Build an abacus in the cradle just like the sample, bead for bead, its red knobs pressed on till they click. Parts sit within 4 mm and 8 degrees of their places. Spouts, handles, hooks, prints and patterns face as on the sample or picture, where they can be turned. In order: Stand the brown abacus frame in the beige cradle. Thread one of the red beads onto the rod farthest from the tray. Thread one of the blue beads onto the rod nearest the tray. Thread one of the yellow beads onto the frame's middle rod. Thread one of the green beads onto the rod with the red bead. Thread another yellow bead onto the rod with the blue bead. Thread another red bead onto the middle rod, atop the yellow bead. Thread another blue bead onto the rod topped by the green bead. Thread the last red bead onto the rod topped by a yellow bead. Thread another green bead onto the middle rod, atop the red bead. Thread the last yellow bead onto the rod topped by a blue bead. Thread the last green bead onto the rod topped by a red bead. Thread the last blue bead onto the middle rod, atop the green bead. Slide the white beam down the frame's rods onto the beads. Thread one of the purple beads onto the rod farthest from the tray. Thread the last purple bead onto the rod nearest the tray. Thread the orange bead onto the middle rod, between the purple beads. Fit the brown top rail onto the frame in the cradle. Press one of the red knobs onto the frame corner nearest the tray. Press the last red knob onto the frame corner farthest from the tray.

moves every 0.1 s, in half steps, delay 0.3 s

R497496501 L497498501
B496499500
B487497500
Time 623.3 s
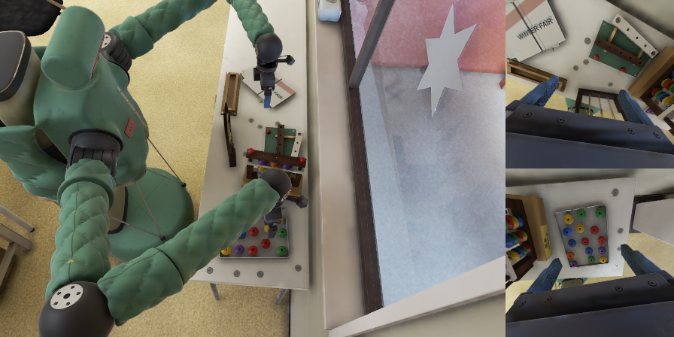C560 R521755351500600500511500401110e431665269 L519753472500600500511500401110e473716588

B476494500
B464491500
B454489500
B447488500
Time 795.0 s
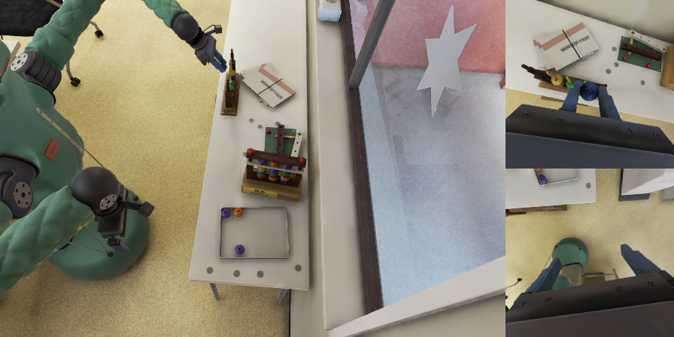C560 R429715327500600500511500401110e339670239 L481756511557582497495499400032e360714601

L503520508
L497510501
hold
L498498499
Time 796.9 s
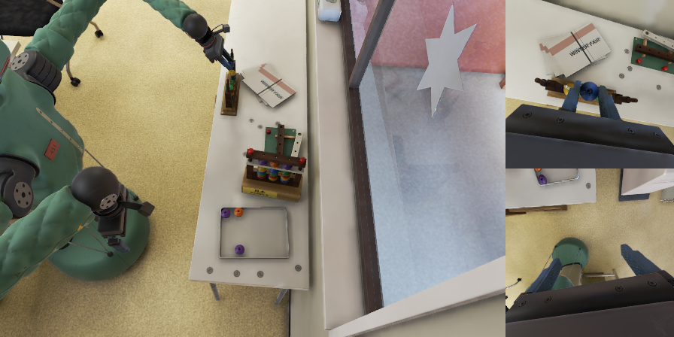C560 R430715327500600500511500401110e339670239 L486765520558582497495500400032e357718603

L497556501e510512498
L498536499
L498520499
L498508499
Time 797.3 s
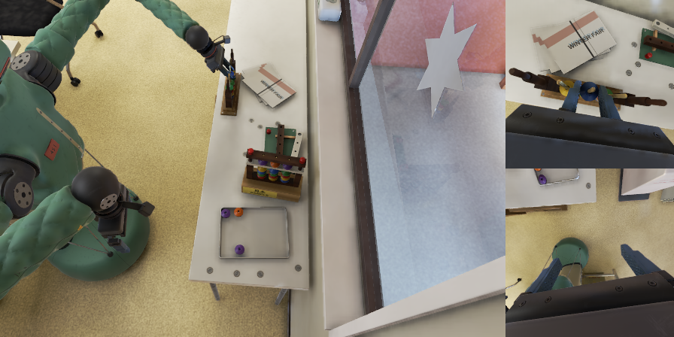C560 R430715327500600500511500401110e339670239 L486779520558582497494500400032e358722603

hold
hold
L497496501500500500510
L497496501500500500505
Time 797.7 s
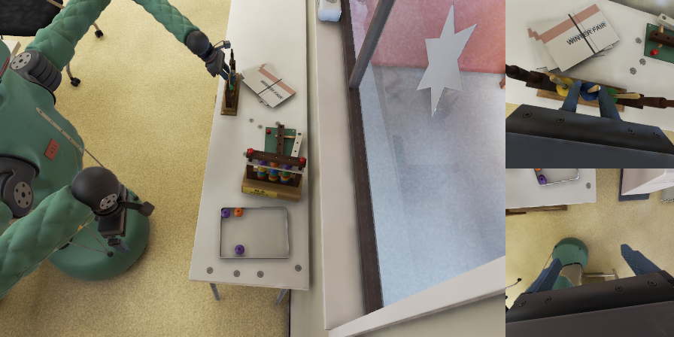C560 R430715327500600500511500401110e339670239 L486783520558582497495500400032e358724603

hold
hold
L498498499
hold
L498496499
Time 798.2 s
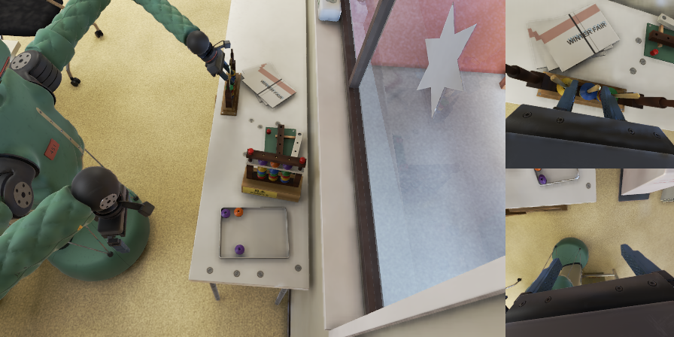C560 R429715327500600500511500401110e339670239 L486783520558582497494500400038e358724603

L497486501
L493476501
L473474500
L457476501
L456476503
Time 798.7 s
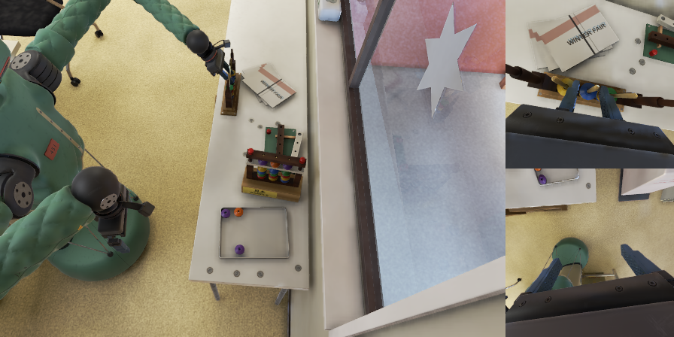C560 R430715327500600500511500401110e339670239 L486781521558582497494500400037e358724603

L467476499
L495474493e510484494
L527474487499496502500
L558472478499488506500
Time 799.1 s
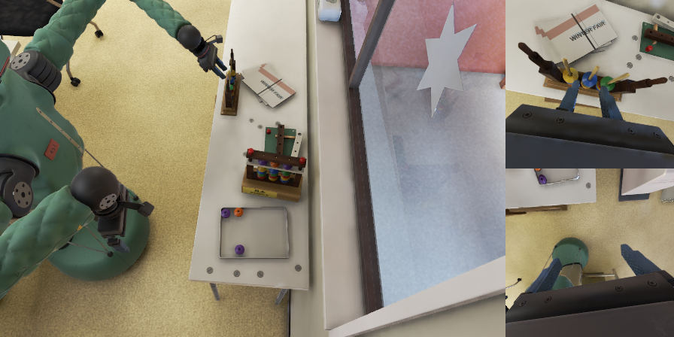C560 R429715327500600500511500401110e339670238 L478776521558582497495500400037e352724605

L580472469499478511500
L589476457499468515500
L583484450496462516500e631458425
L581494442495460515500e629462417
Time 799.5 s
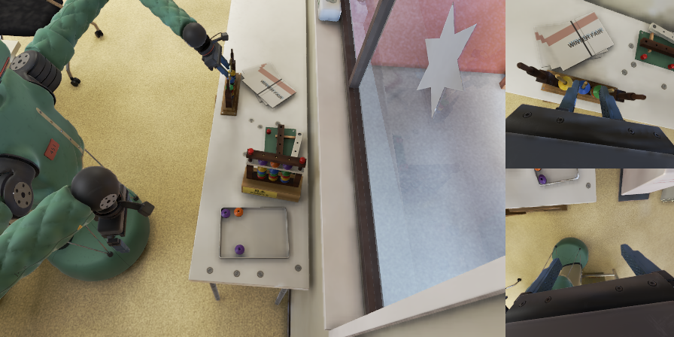C560 R429715327500600500511500401110e339670239 L486771517555584500501499400037e359720602

L583504436495458515500e631476407
L577512431494458517500e621486406
L568510431492458516500e611492403
L561512432491460513500e598502406
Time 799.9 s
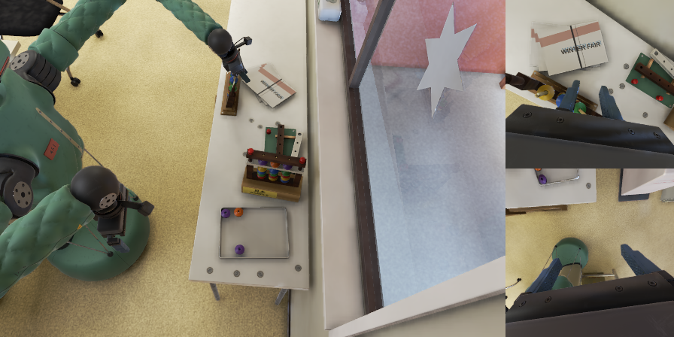C560 R429714327500600500511500401110e339670239 L504769506542590511529498404037e385711588

L558516428487460512500e592510405
L557520426487458512500
L557524426487460512500
L555526425486460511500
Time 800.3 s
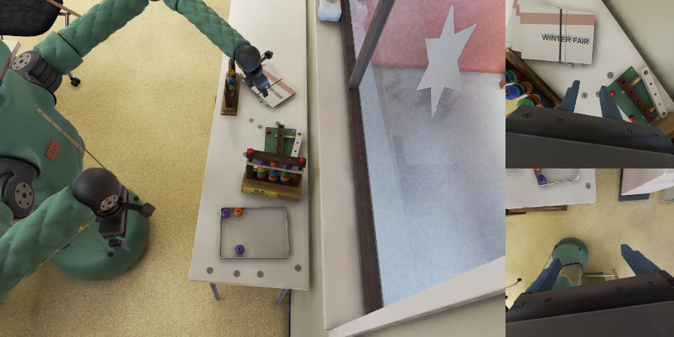C560 R430715326500600500511500401110e339670238 L520773490526595516557498418037e408708568

L551528425485460508500e567534406
L548528421483460507500e560534407
L547528423484462505500e552536410
L547532420484464505500e552546405
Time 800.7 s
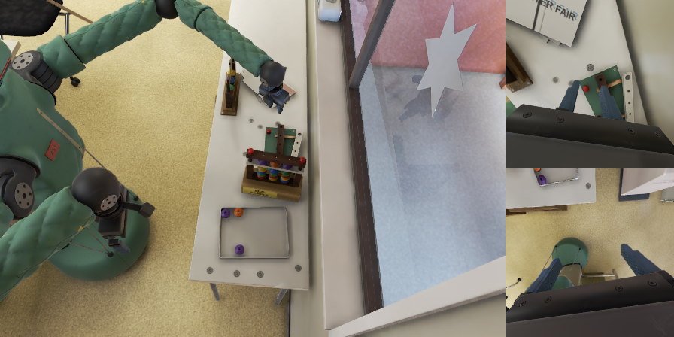C560 R430715326500600500511500401110e339670239 L533779473513598512580497440037e425713548

L547534420485468504500e544548408
L544538426488478501500e542548407
L539538435494488499500e533542411
L529536452
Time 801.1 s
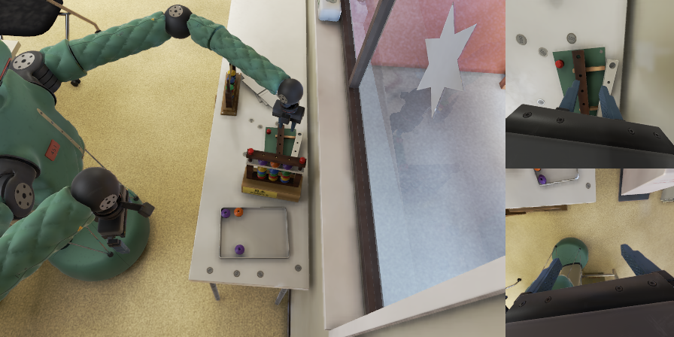C560 R430715326500600500511500401110e339670239 L544786455505600502594496466037e436719529

L519534467
L508526484
L502516496
hold
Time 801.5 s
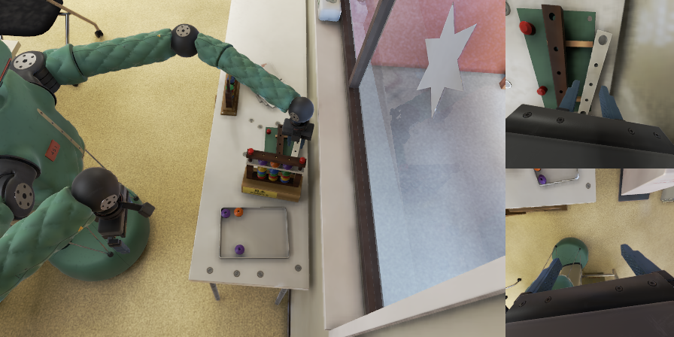C560 R430715326500600500511500401110e339670239 L552795442504600499597496474037e443727513

L496500503
hold
hold
hold
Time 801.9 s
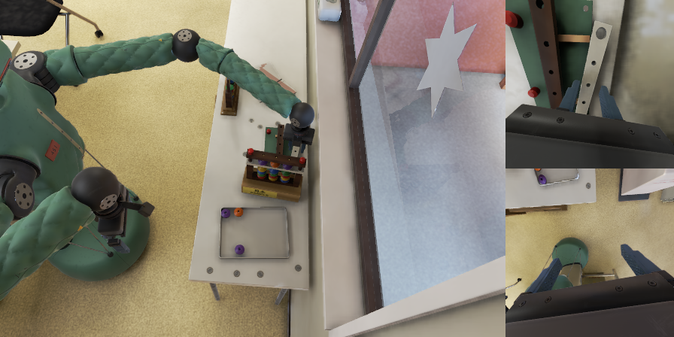C560 R430715326500600500511500401110e339670239 L553799441505600499596495474037e444730510

hold
hold
L496496503
hold
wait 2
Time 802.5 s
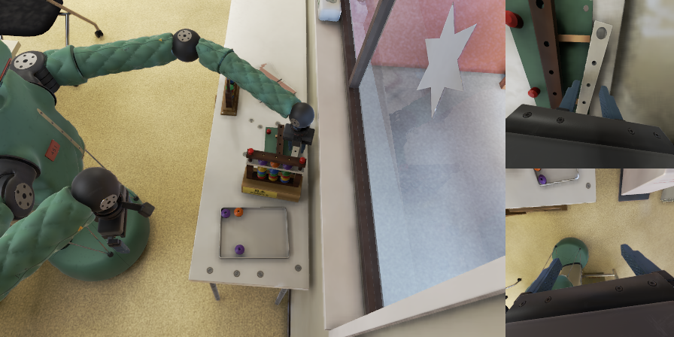C560 R430715326500600500511500401110e339670239 L553799441505600499596495474037e444730510

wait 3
L498498504500498500497
hold
L497500501
L498508499
L498516499
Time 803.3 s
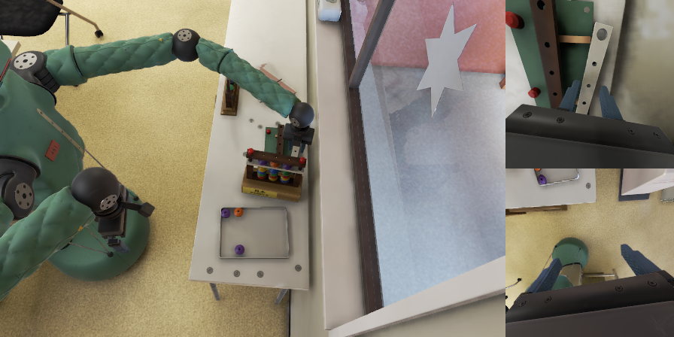C560 R430715326500600500511500401110e339670239 L553799441505600499597495475036e444730511

L497522501
L497520501
L498512504
L498504504
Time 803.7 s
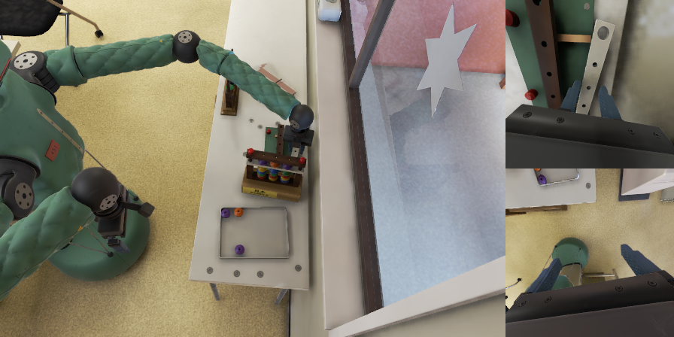C560 R430715326500600500511500401110e339670239 L553802441505600499597495475034e444731510

L497500501
hold
hold
hold
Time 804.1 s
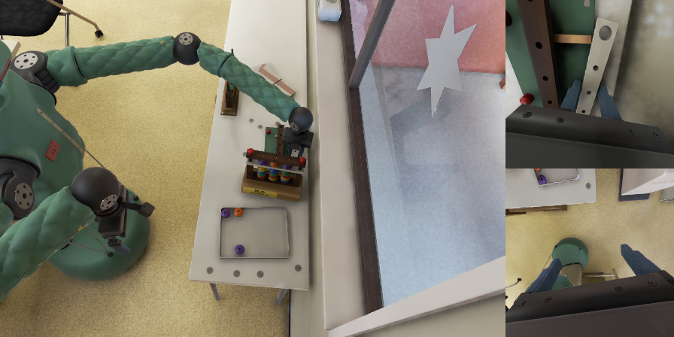C560 R430715326500600500511500401110e339670239 L553805441505600499597495475034e444733510

L498496504500500500466
hold
L497496501
hold
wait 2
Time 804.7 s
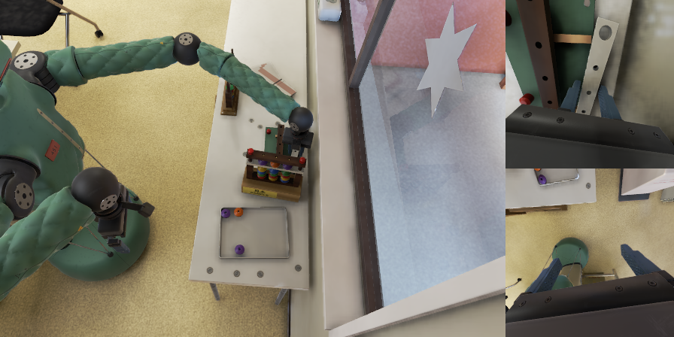C560 R430715326500600500511500401110e339670239 L553805441505600499597495475033e444733510

L496490503e504502484
L496478503e504494484
L493460505e503488490
L487444512e499484502
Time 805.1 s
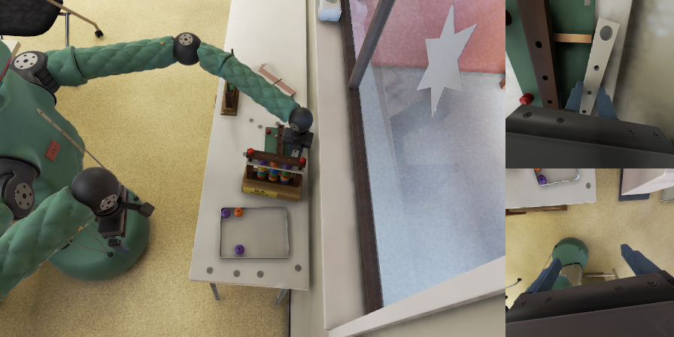C560 R430715326500600500511500401110e339670239 L553805441505600499597495475025e444733510

L472436529e490474529
L453436550e476466562
L436438573498496499500
L425444588500494500500
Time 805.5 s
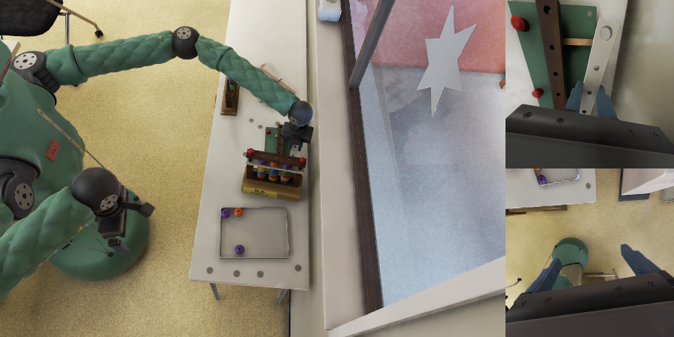C560 R430715326500600500511500401110e339670239 L552798442505600499597495475025e443728512

L419448594499492502500
L419452596499492502500e445476597
L419452596499492502500e441474591
L417452595499492502500e436480589
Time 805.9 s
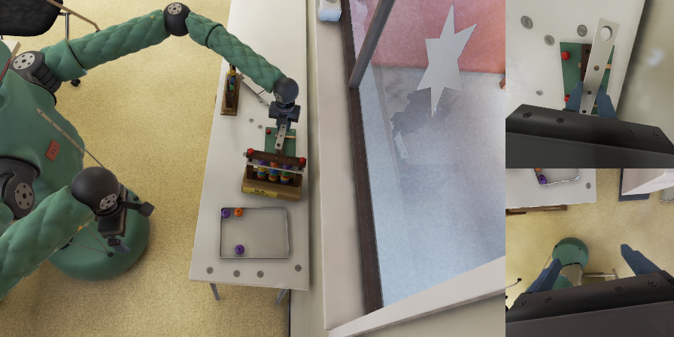C560 R429715327500600500511500401110e339670239 L537784459506600499597494478025e435720533

L417454595499490502500e433486585
L419452596501490503500e428486580
L418452597501492503500e426490577
L419454596500492500500e423494573
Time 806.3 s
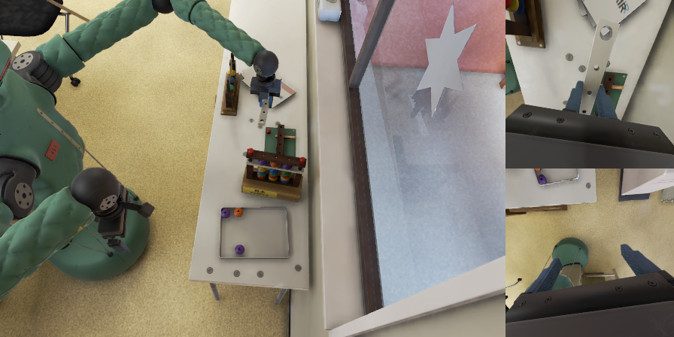C560 R429715326500600500511500401110e339670238 L519774479506600499599494484025e419713557

L421454590500492500500e421496568
L423456587499492502500e423496560
L430466581
L439476572
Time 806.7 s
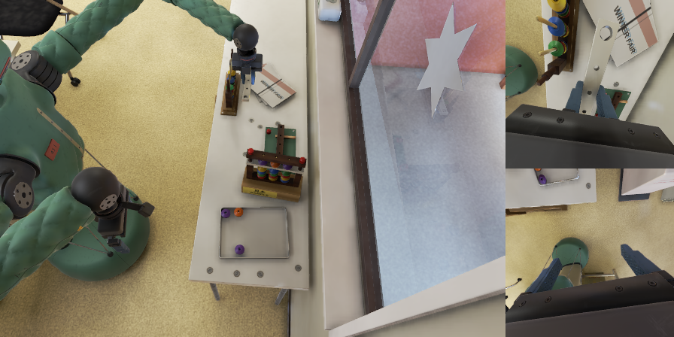C560 R429715326500600500511500401110e339670238 L502764500506600499599494491025e401710576

L454490555502498501500
L466504541
L479514523
L491516509
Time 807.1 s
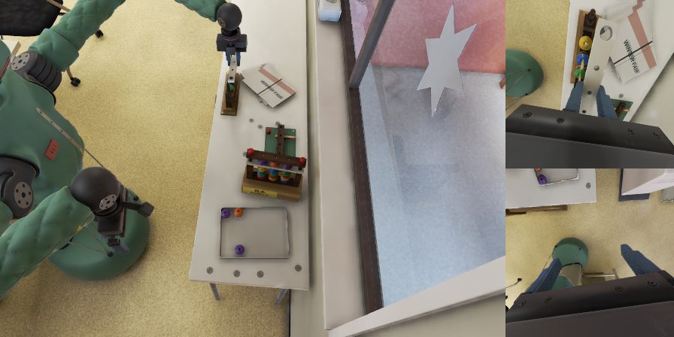C560 R429715326500600500511500401110e339670238 L488758516505600499600495494025e383710589

L496512503
hold
hold
hold
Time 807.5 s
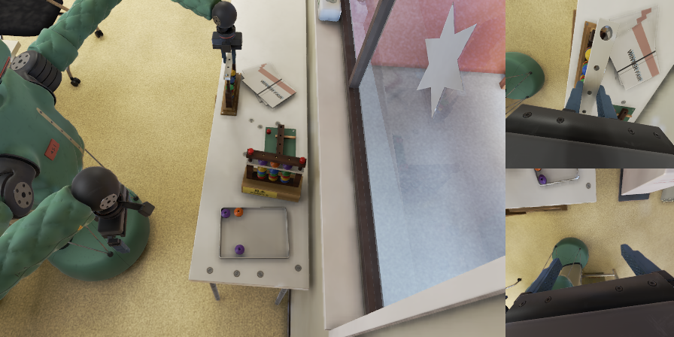C560 R430715327500600500511500401110e339670239 L484761521505600500600495494025e378713593

hold
L498498499
L499498497
hold
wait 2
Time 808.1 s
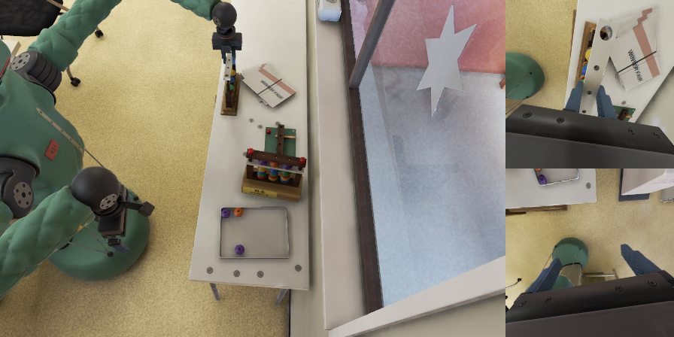C560 R430715327500600500511500401110e339670238 L484761521505600500600495494025e377713593

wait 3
L499500502499500502500
L501506503499498506500
L499510502
L499514502e510498494
L498516504e506500496
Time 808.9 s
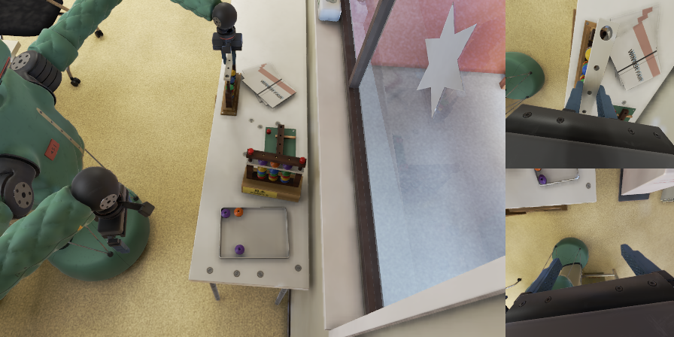C560 R429715326500600500511500401110e339670238 L484761521505600500600495494025e378713593

L497514501
L497514501
L497516501
L497516501
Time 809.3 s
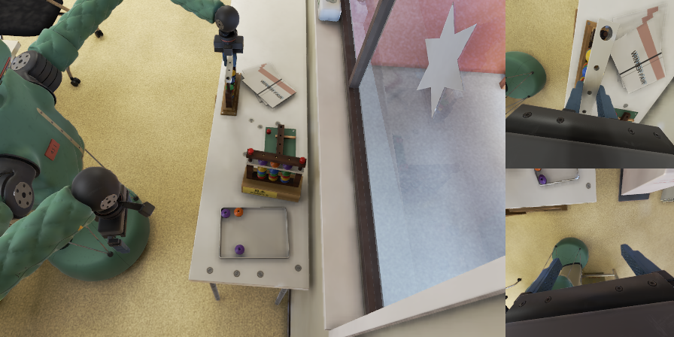C560 R430715326500600500511500401110e339670238 L485765521502600500600498495025e379713592

L498518499
L498524499
L497530501
L497534501
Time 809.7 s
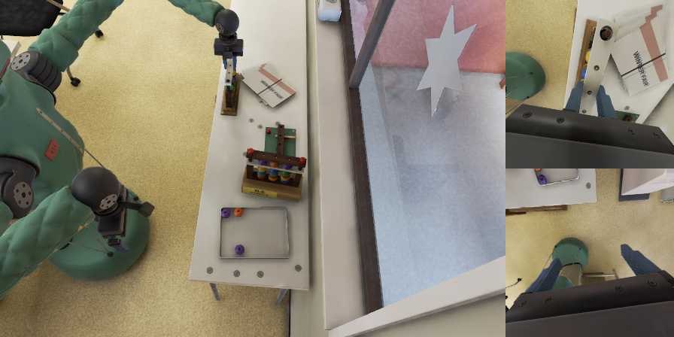C560 R430715326500600500511500401110e339670238 L485769521502600500600498495025e379715592

L497536501
L500526500
L500516500
L498506499
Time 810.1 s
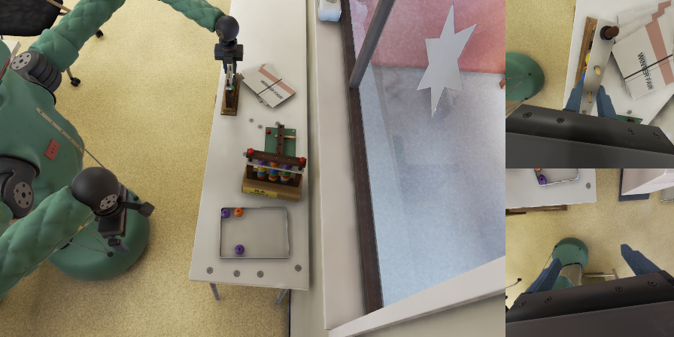C560 R430715326500600500511500401110e339670238 L485776521502600500600498495025e379718593

hold
L497498501
hold
L497498501500500500516
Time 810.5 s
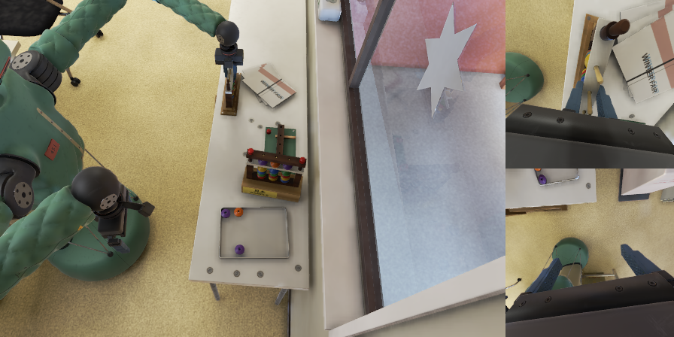C560 R430715326500600500511500401110e339670238 L485781521503600500600497495025e379719593

hold
hold
hold
hold
hold
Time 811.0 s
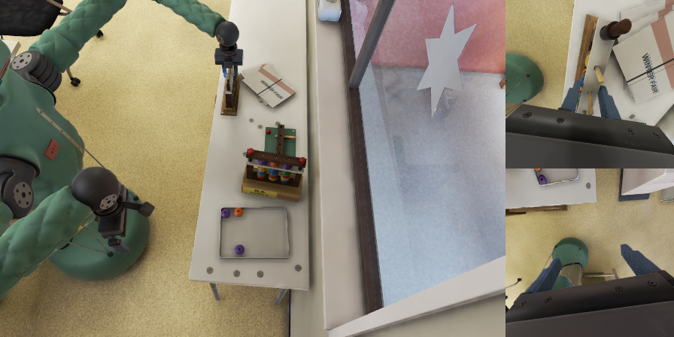C560 R430715326500600500511500401110e339670238 L485781521503600500600498495041e379720593

Le511518496
Le510530498
Le510532498
L500492500
L500480500
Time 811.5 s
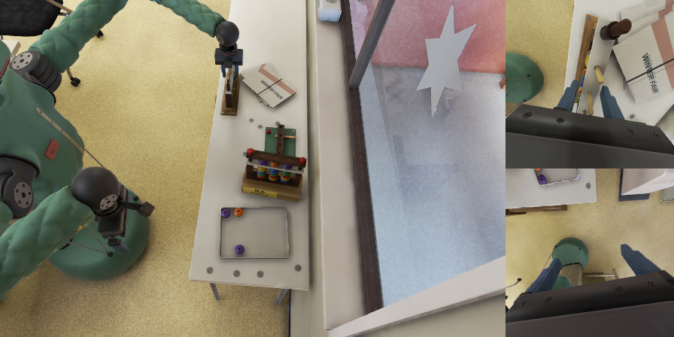C560 R429715326500600500511500401110e339670238 L485781521502600500600498495041e379721593

L497462501
L497438501
L498422499
L497422496
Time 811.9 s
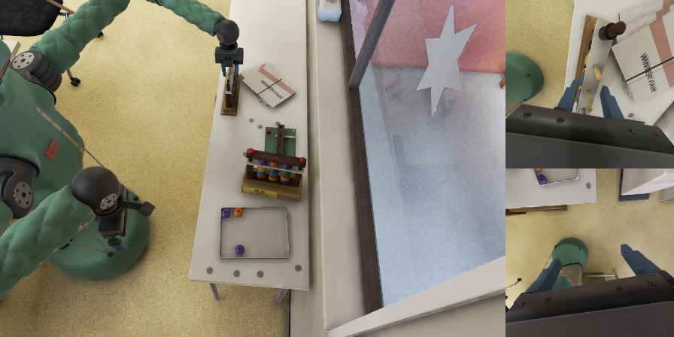C560 R430715327500600500511500401110e339670238 L485778521502600500600498495041e380724593

L496432487
L494448468
L492468445
L487486415502502501500e548482466
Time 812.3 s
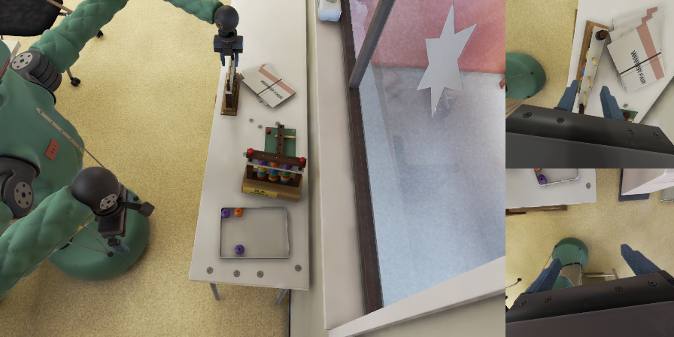C560 R429715326500600500511500401110e339670238 L485762520503600500600497495041e380720593

L486498390506506501500e559480458
L487504379510508498500e572480445
L487510375512510499500
L490510377513512500500
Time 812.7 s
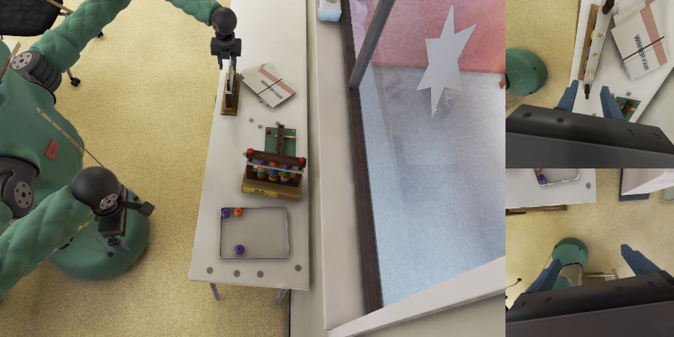C560 R430715327500600500511500401110e339670238 L483757506502600501600498494041e385716589

L495510377514512498500e586480418
L496512377513512497500e586482409
L498514378513512497500e581484406
L499518377513512497500
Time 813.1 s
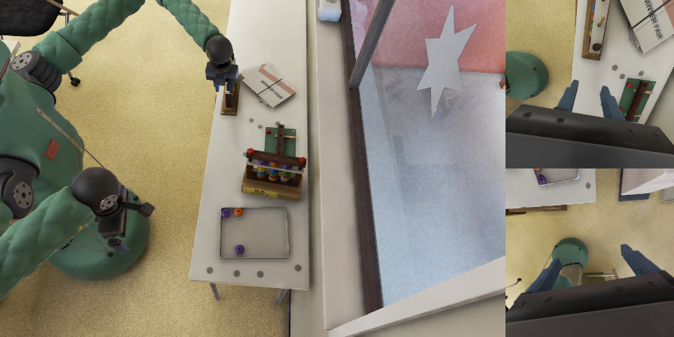C560 R430715326500600500511500401110e339670239 L481760478503599511599498485041e402711575

L502518380513512497500
L504518379513512496500e575492381
L506520380513512496500e569492376
L507520378513512496500e563496370
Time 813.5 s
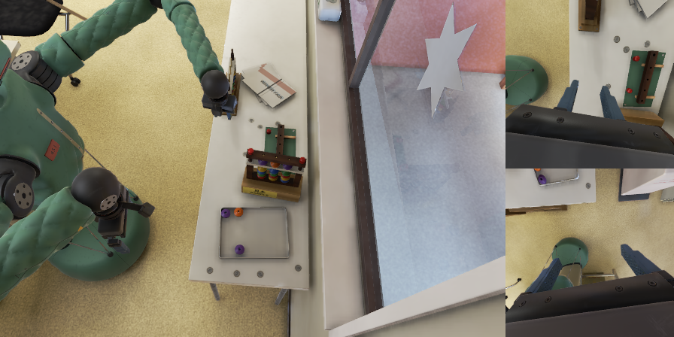C560 R430715326500600500511500401110e339670239 L481764450506598521597499476041e419707555

L510522382513512496500e555506371
L511522380512514495500e550506364
L513524381512514495500e542508362
L514526382513512493500e535512359
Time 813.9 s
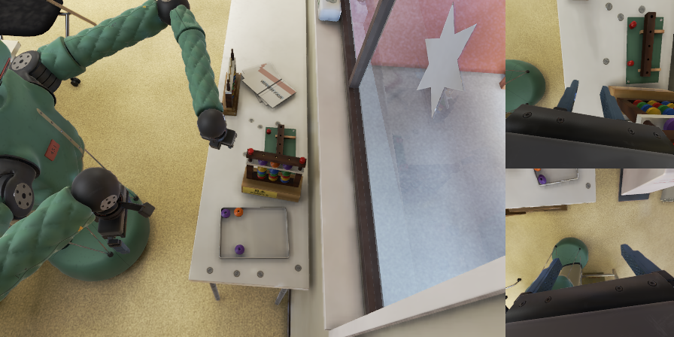C560 R430715326500600500511500401110e339670239 L483769423512594531594499467041e434704528

L515530380513512493500e528516355
L520530380513514493500e521520352
L521532381513514493500e513524350
L524530385511512492500e504528352
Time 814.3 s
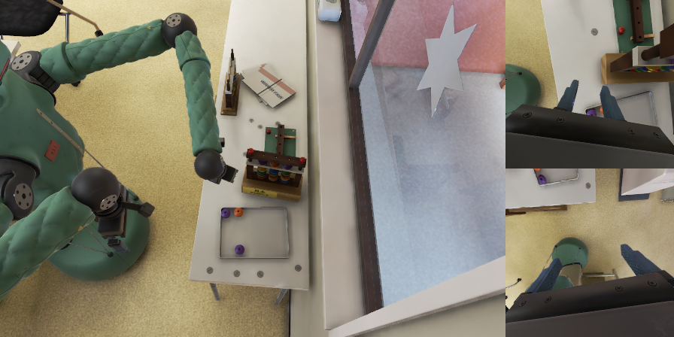C560 R430715326500600500511500401110e339669239 L486775396518590539591500458041e442705499

L525532383511512492500e496532351
L528534391510510494500e489540356
L528536395507508495500e484548362
L528534413502506496500e483550386
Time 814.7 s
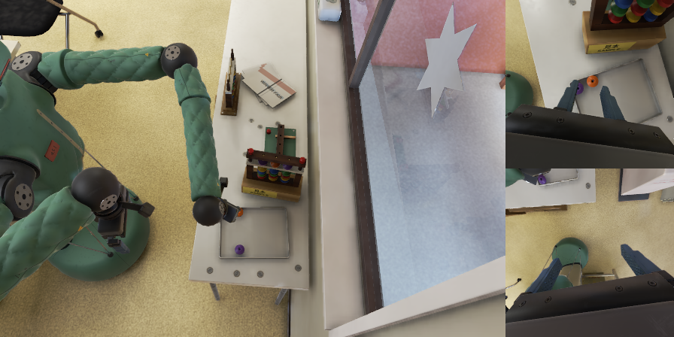C560 R430715326500600500511500401110e339669239 L492783369526585546586500450041e445708467

L521534430499504497500e482548406
L516536454e487556431
L511532474e493558456
L504526491
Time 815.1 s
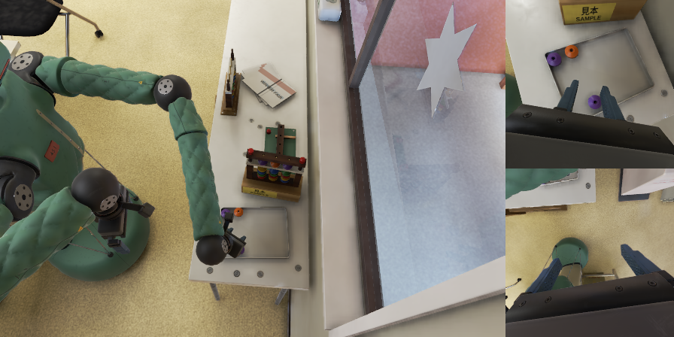C560 R430715326500600500511500401110e339669239 L498791347531582548584501446041e442716440

L500514500
L498504504
hold
hold
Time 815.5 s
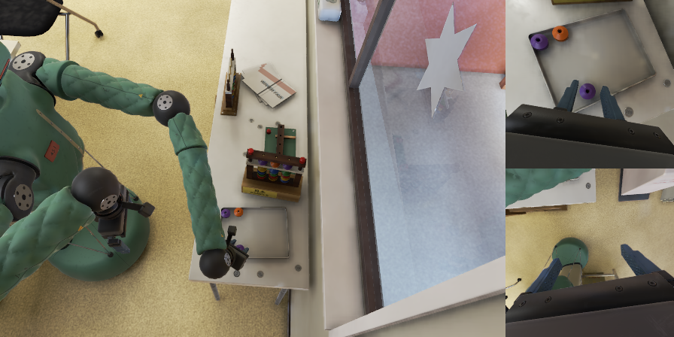C560 R430715326500600500511500401110e339668240 L500798341531582548584500445041e440724432

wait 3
L498496504
hold
hold
L496504503
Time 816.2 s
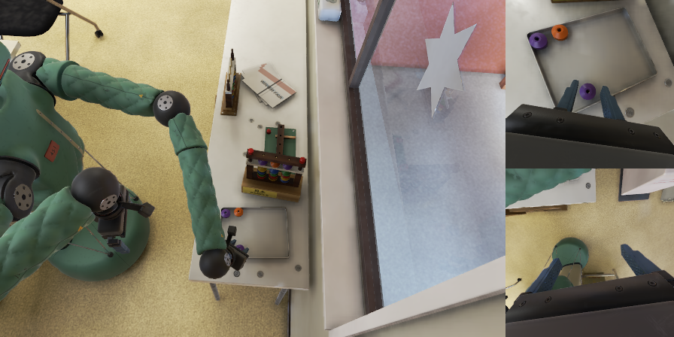C560 R430715326500600500511500401110e339669239 L500799342532582548584500445041e441725432

L496512503
L499520502
L499522502
L497516501
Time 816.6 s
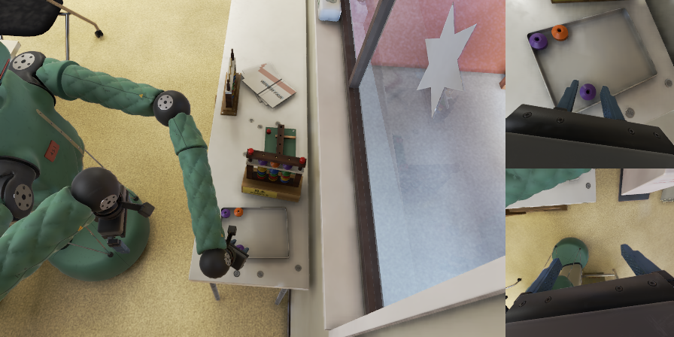C560 R429715326500600500511500401110e339669239 L500800342532582548584500445041e441725432

L497508501
L497502501
hold
hold
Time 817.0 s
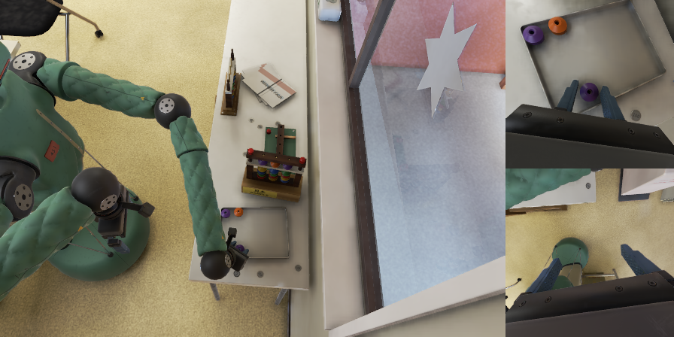C560 R430715326500600500511500401110e339669239 L500804342532582548584500445041e441728432

hold
hold
L497496501500500500460
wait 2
L498498504
hold
